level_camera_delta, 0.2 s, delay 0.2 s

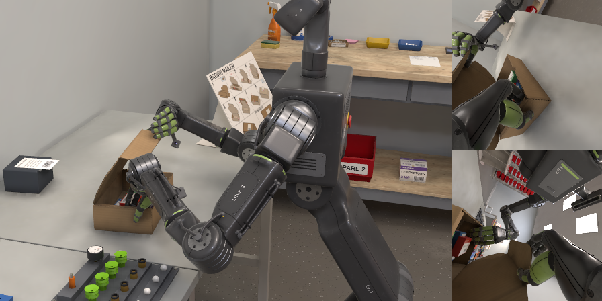R -207 645 1768, -60 8 -80, 75 -30 -59, 39, tips 14 20 124, 21 74 126, 4 74 125, -13 75 122, -28 77 109. L -220 803 1566, -38 92 9, -25 -1 -97, 4, tips 15 -36 124, 20 -55 125, 3 -55 124, -13 -53 121, -27 -52 109. Base. Camera 1704, 0 36 93, 100 -1 0

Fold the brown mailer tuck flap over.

R501507499504500516503t496498500i502501500m500499499r500500500l500500500 L500506500500500499496t500475489i500514494m501505497r501504499l500500500 B500500500
